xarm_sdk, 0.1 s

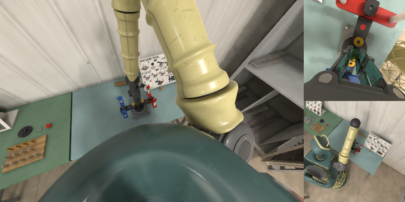R 542 -181 146, 1 -1 -100, -99 16 -1, 20. Base. Head -33 57. Camera 110 -39 808, 46 -30 -84, -54 -84 0
arm.set_servo_cartesian([541.7, -180.8, 145.8, -179.6, -0.4, -99.1])
arm.set_gripper_position(153)
base.move(0.0, 0.0, 0.0)
head.move(-32.8, 56.6)

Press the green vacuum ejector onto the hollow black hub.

arm.set_servo_cartesian([541.1, -180.5, 142.8, -179.5, -0.4, -99.1])
arm.set_gripper_position(1)
base.move(0.1, 0.0, 0.0)
